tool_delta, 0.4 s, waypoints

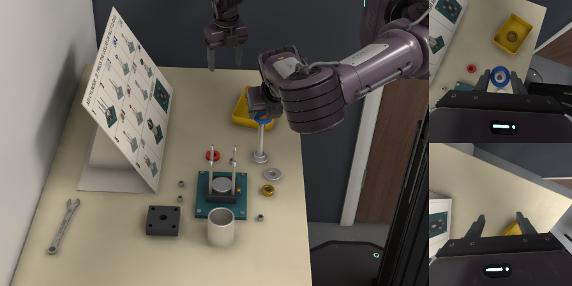R 47 1061 1589, 0 100 0, 92 0 38, 70. L 134 996 1283, -12 85 52, 98 0 21, 45. Base. Camera 1995, 1 65 76, 100 -2 0

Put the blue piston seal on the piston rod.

R500500500500500500500 L481499528500500500499 B500500500
